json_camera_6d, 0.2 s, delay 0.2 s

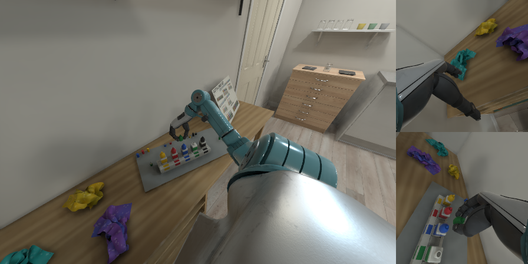R -88 28 666, 0 78 62, -98 11 -14, 18, tips 15 29 124, 24 60 125, 7 64 125. L -352 415 209, 5 81 59, 86 26 -43, 96, tips 15 12 123, 21 -106 124, 4 -106 125. Base. Head -60 38. Camera 1370, 0 -79 -61
{"right": {"position": [-0.088, 0.028, 0.666], "rotation": [0.174, 0.611, -0.772, -0.985, 0.107, -0.137], "gripper": 0.018, "thumb": [0.015, 0.029, 0.124], "index": [0.024, 0.060, 0.125], "middle": [0.007, 0.064, 0.125]}, "left": {"position": [-0.352, 0.415, 0.209], "rotation": [0.500, -0.532, 0.683, 0.865, 0.258, -0.431], "gripper": 0.096, "thumb": [0.015, 0.012, 0.123], "index": [0.021, -0.106, 0.124], "middle": [0.004, -0.106, 0.125]}, "base": [0.000, 0.000, 0.000], "head": [-1.048, 0.662]}

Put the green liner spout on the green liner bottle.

{"right": {"position": [-0.032, 0.027, 0.693], "rotation": [0.458, 0.549, -0.700, -0.889, 0.283, -0.360], "gripper": 0.004, "thumb": [0.016, 0.038, 0.122], "index": [0.024, 0.057, 0.124], "middle": [0.007, 0.059, 0.123]}, "left": {"position": [-0.352, 0.415, 0.209], "rotation": [0.500, -0.532, 0.684, 0.865, 0.258, -0.431], "gripper": 0.096, "thumb": [0.015, 0.012, 0.123], "index": [0.021, -0.106, 0.124], "middle": [0.004, -0.106, 0.125]}, "base": [0.000, 0.000, 0.000], "head": [-1.048, 0.662]}
